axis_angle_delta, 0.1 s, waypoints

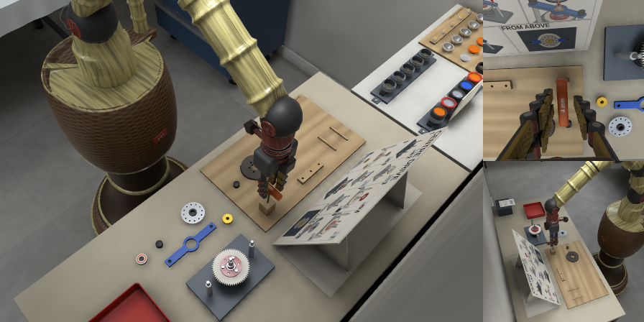R 643 -31 137, -3 2 -100, -15 -99 -2, 32. Base. Camera 908 -507 1039, -34 45 -83, 79 61 1

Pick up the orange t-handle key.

position: 0.0 0.0 -0.8; rotation: -0.10 -0.98 0.16 0.1
base: 0.0 -0.1 0.0
